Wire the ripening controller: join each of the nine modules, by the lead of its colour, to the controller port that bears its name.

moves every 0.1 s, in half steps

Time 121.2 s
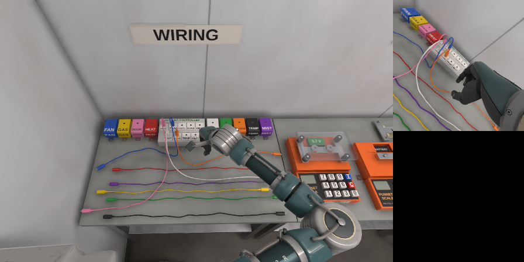C558 R515693351496600492475507597012t515527624i516566625m507544574r490540566l479539560e578637272

R555516408504504472500
R559518411505506470500
R559518413505506470500
R560520415503506471500
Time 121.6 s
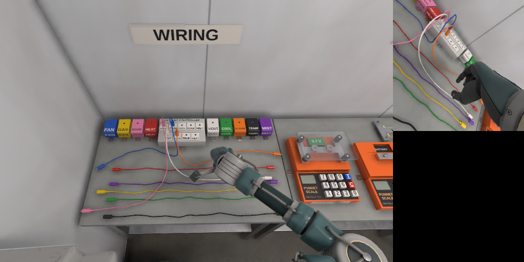C558 R529697332516599495480508598012t515527624i516566625m507544574r490540566l479539560e584636256

R564520418505506470500
R564524420505506470500
R567526421505506470500
R569526426507506469500
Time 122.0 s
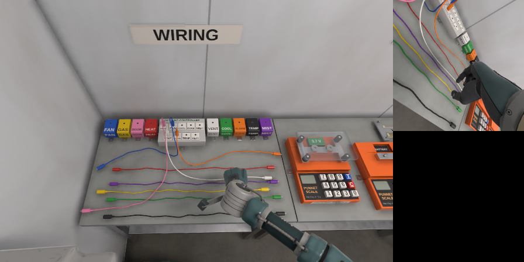C558 R543702316537593498486507599012t515527624i516566625m507544574r490540566l479539560e586633239

R570528433506506467500
R570530439505508465500
R570532445507508465500e497492460
R568532455507506465500
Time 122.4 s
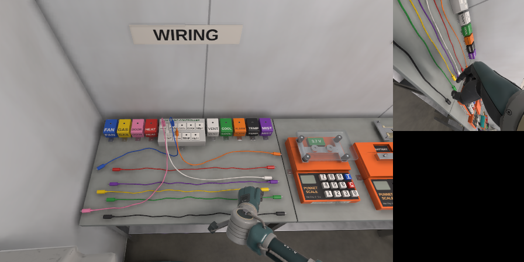C558 R559708303558581500493505600012t515527624i516566625m507544574r490540566l479539560e586629228

R566534466506506463500
R562538477506508463500
R554538489508508467500
R542534498505506476500
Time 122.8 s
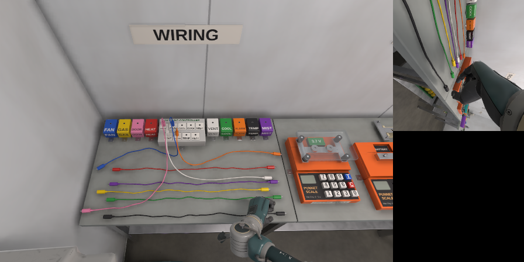C558 R573715299576565500499501600012t515527624i516566625m507544574r490540566l479539560e586631231

R529528501503502486500
R517518499
R506508500
hold
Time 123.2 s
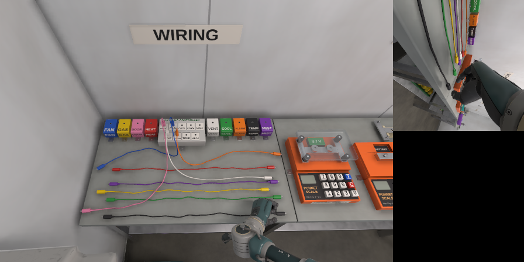C558 R576718299579562500499501600012t515527624i516566625m507544574r490540566l479539560e586632234

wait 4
R498500501
hold
hold
hold
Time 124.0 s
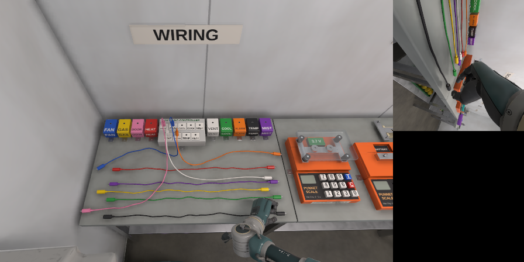C558 R576718299579562500499501600012t515527624i516566625m507544574r490540566l479539560e586633235

R516508502500498500500
R533518506500494500500
R539528506500492500500
R534532503500492500500
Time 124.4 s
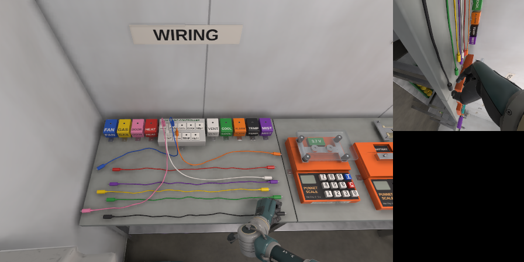C558 R582722301579562502496501600012t515527624i516566625m507544574r490540566l479539560e586632233

R522530502500494500500
R511524500
R504514498
hold
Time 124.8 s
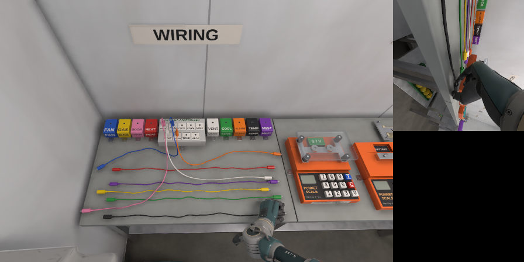C558 R585726301579562505493501600012t514527624i515565625m507544574r490540566l479539560e586633235

Ri500501500
Rt501500500
Rt501503500i500498500
R499500498t501505500i500496500
R499498498
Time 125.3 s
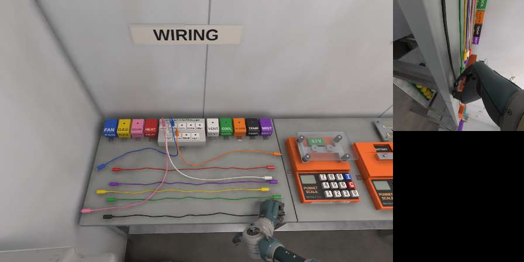C558 R585726301578562505493501600009t514530624i515564625m507544574r490540566l479539560e586633235

Rt501505500i501495500
Rt501504500i501495500
Rt501504500i501495500
Rt500505500i501494500
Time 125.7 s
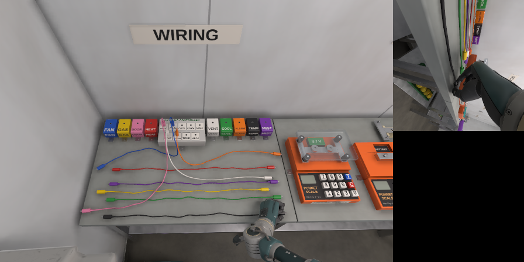C558 R586726301578562505493501600004t515534625i515561626m507544574r490540566l479539560e586633235

Rt500506498i501492497
Rt502519493i504480492m500500497r500500498l500500498
Rt504530486i506470485r500500497
Rt504529487m500500497r500500497l501500497
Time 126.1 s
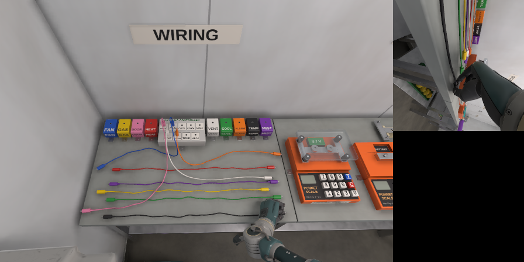C558 R586726301578562505494501600000t515536624i516560626m507544571r490540564l479539558e586632235

Rt504530485i505468483m500500497r500500497
Rt504527488i505471486m500500497r500500497l501501497
R497496499t505530486i506469484m500500497r500500497
R494478502m500500497r500500497l500500498
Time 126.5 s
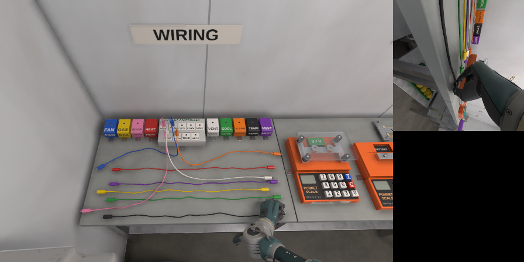C558 R586726301578562505494501600000t514537624i516560626m507544568r490540561l479540555e586632234

R489454509499500503500t505530485i506468483m500500497r500501497l500500498
R474434521498498512500t504523490i504475488m500500497l500500498
R459426536496496521500t503515494i503483493m500500497r500501497l500501498
R445430551492494529500t503513496i502485495m500500497
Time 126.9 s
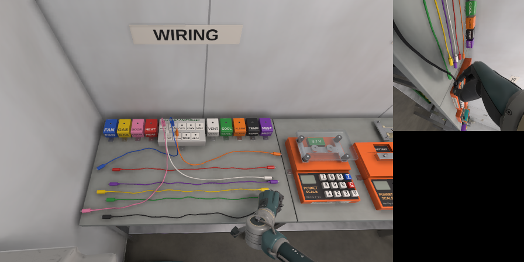C558 R579713307571570504492502600001t515535624i517559625m507544564r491541557l479540552e585628227

R436440559492494533500t503514495i501486495m500501498r499501499l500501499
R429450564491494536500r499502499l500501499
R428458566491494536500
R426464567493494535500
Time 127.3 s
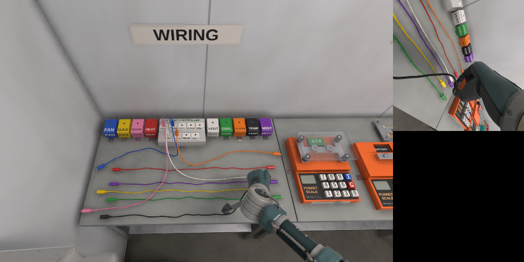C558 R564704321551586502486506599002t515535624i516559625m507545562r490543556l478541551e586629231

R424468568493494535500
R423470570491494536500
R421474571490494534500
R420478569492494533500
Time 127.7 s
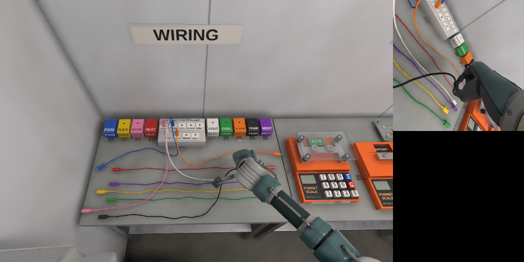C558 R548698336528596498480508598002t515535624i516559625m507545562r490543556l478541551e586634245

R420480569492494533500
R422482569493494535500e485506575
R423486570493494535500e478506578
R423488570493494535500t503516495i503484494
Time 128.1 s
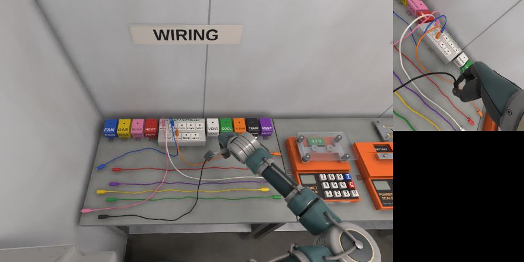C558 R533696349507600494475507596002t515535624i516559625m507545562r490543556l478541551e582636261

R422494569493494535500t502514495i502486495
R424496568493494535500
R426498567491494536500t503516494i503484494
R430502566491494536500t502514495i502486495
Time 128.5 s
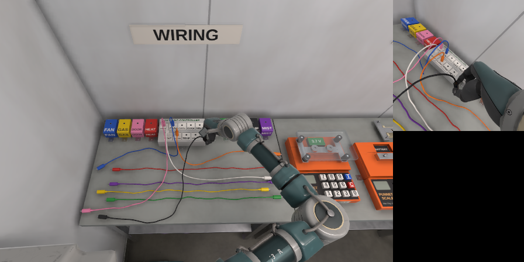C558 R514695366478597486468506594002t515535624i516559625m507545562r490543556l478541551e575641277

R431508565493494535500
R436516561494494537500t503516495i503484494
R442522558492494538500t502514495i502486495
R453530549491494536500t503516495i503484494
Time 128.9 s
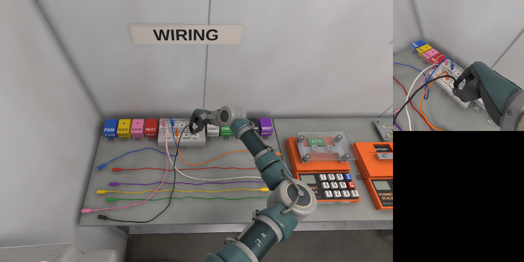C558 R501698379454586479462502593002t515535624i516559625m507545562r490543556l478541551e565649290

R462536539494494533500t502514495i502486495
R476536527496498521500t503516494i503484494
R487530516t503519493i503481492e472520520
R495516504501500502500t504522491i504478490
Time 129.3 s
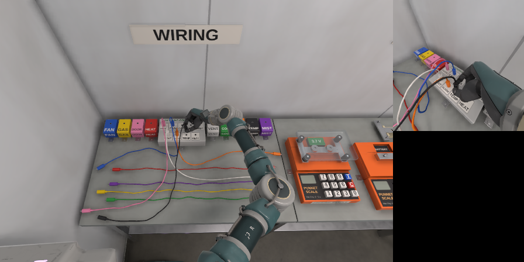C558 R497705385444579475460500592002t515535624i516559625m507545562r490543556l478541551e556657297

Rt502515495i502485494
Rt502514495i502486495
hold
R497498499
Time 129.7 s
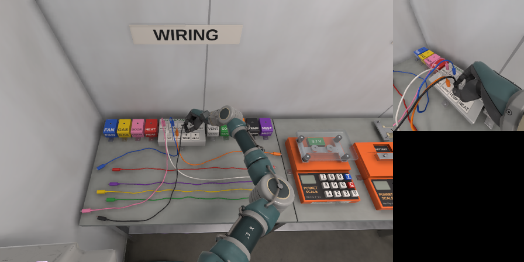C558 R497706385444579476460500592002t515535624i516559625m507545562r490543556l478541551e556657297

hold
hold
hold
R498506496501500497500
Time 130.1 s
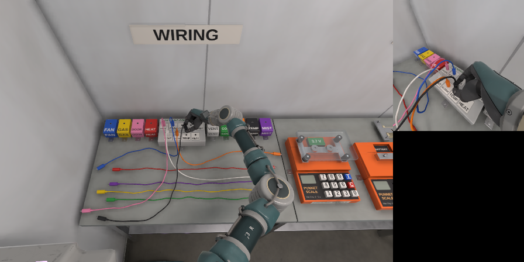C558 R497706385444579476460500592002t515535624i516559625m507545562r490543556l478541551e556657297

R498514496500502496500
R498518496500502496500
R497516497
R497514497
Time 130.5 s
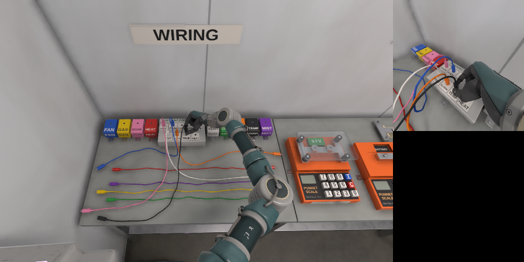C558 R497709385446581476461500592002t515535624i516559625m507545562r490543556l478541551e555658297

R499510498
R499510498
R498508496
R497506497
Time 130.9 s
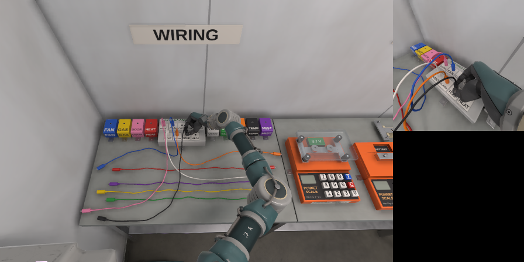C558 R497711385445580477461500592002t515535624i516559625m507545562r490543556l478541551e555659297

hold
hold
Rt503518494i503483494
hold
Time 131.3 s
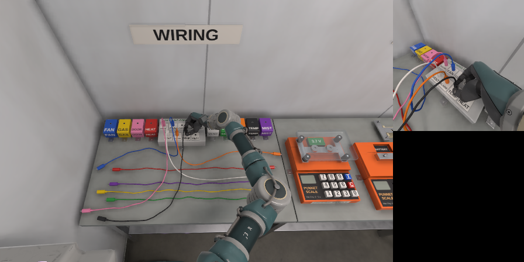C558 R497712385445580477461500592002t515535624i516560625m507545562r490543556l478541551e555659297

R498502496t503521492i504479492
R498504494t503523490i504476489
R498506494t503526488i504473487
R498506496t504529486i503470484
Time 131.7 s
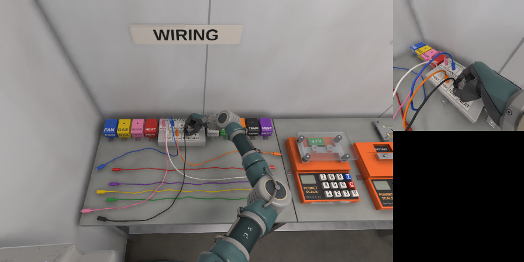C558 R497712385445580477461500592001t515536623i517559625m507545562r490543556l478541551e555660297

R498506496t505530486i503469484
R498506496
hold
hold
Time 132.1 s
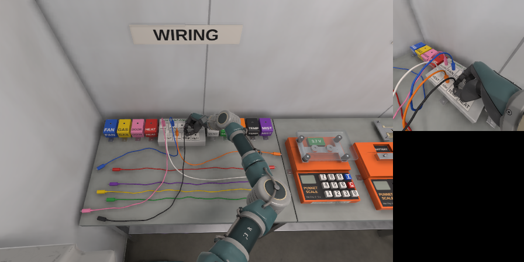C558 R497712385445580477461500592001t515536624i517559625m507545562r490543556l478541551e555660297

hold
R498510496
R498514494
R500516494
